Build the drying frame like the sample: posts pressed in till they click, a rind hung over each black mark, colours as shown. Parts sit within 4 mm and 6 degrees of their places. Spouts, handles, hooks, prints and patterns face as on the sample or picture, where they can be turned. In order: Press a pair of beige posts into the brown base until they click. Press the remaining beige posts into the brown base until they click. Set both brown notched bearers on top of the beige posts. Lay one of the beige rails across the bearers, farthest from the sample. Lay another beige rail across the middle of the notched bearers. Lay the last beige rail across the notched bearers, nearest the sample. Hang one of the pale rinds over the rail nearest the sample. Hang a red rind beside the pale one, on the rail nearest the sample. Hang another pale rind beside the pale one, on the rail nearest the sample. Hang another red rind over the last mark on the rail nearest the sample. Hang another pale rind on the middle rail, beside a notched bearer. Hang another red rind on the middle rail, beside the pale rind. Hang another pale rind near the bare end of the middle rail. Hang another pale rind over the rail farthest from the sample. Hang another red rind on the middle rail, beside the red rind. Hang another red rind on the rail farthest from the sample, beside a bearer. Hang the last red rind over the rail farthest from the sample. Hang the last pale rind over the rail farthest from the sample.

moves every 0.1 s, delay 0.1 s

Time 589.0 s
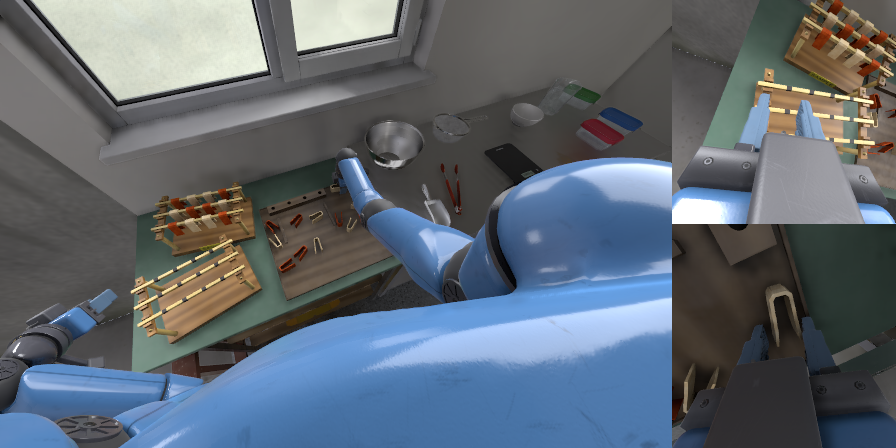C560 R506702418494597523477476594042e529625329 L363636279472570566585486550034e434652227

R500499500500500500500
hold
R500500499
hold
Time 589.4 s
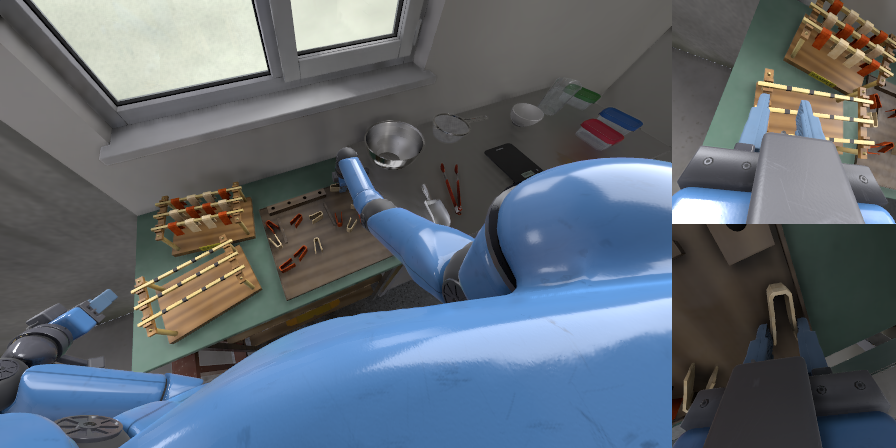C560 R506702418494597523478476594032e529625329 L363636279472570566585486550034e434652227

hold
hold
R501499500 L500497500
R501492500e500491500 L500491500e500491500
R500483500e500481500 L500483500e501482500
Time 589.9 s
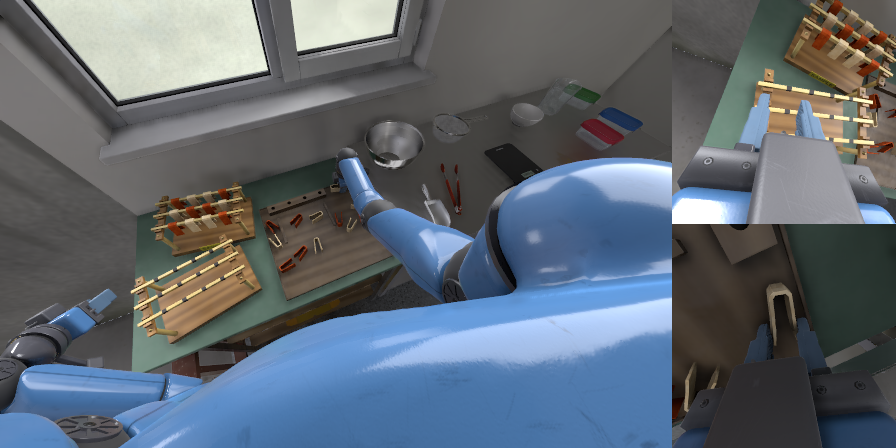C560 R507702417494597523477476595031e529626329 L363636279472570566585486550034e434652227

R500477500e500478500 L500478500e500478500
R500477499e500480499 L501477499e499479500
R500479500e500480500 L501480499e501480500
R500487500e499482501 L500487500e503484499
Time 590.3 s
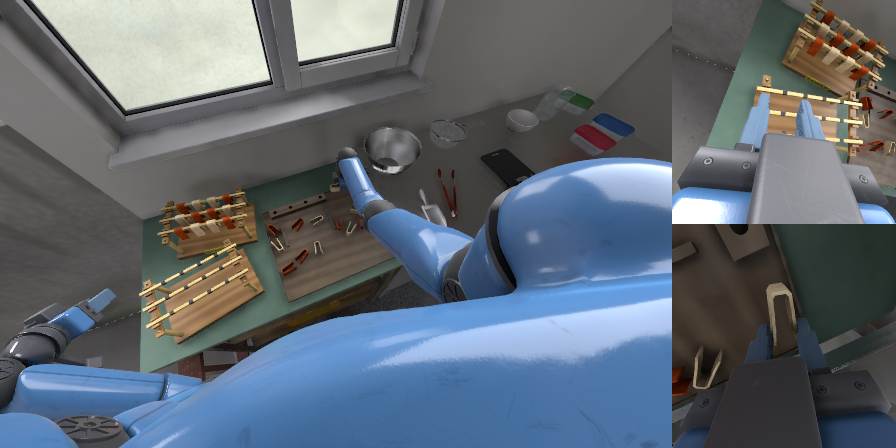C560 R506701418494597523478476594031e529627329 L363635279472570566585486550034e433653228

hold
R500500500
hold
hold
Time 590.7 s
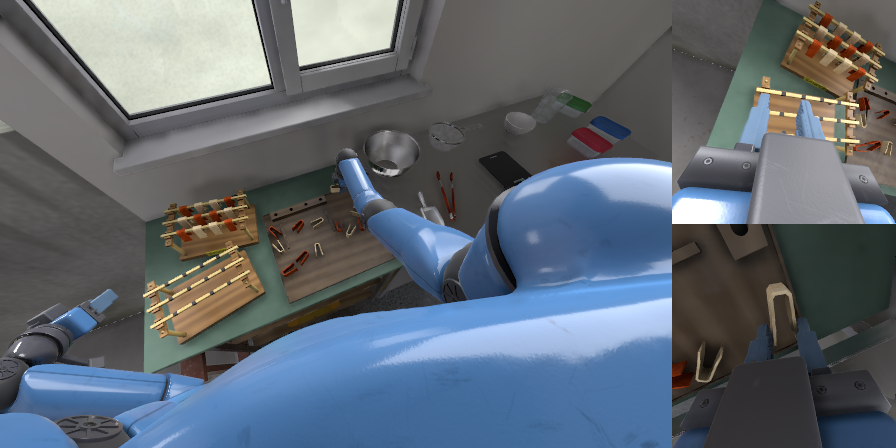C560 R506702418494597523478476594031e529625329 L363636279472570566585486550034e434652227

hold
R490496488497496500500 L512505508499505500500
R479492475493492501500 L525511518498510500500
R471490466491488501500 L534515524498513501500
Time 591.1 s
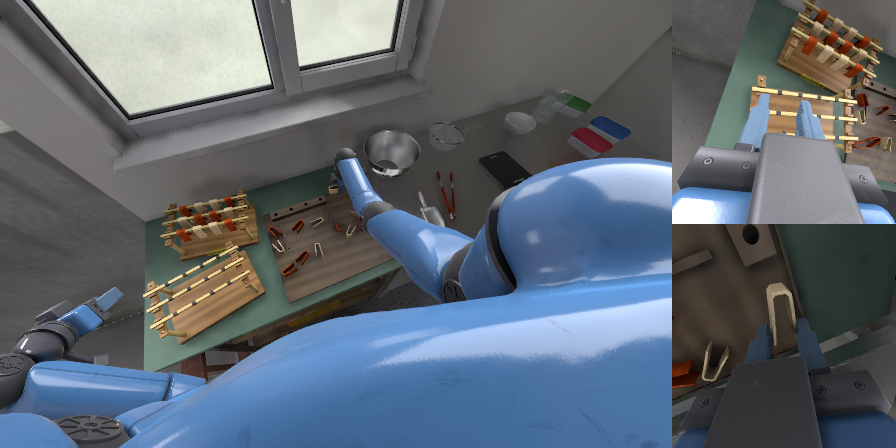C560 R503701414493598520474479594031e529626328 L366638282476571567588487546034e435652227

R467489462489487502500 L539518527498516501500
R465489459488486503500 L542518529499517500500
R465489459489486503500 L542518529500517500500
R465488459489486504500 L541518529501517501500
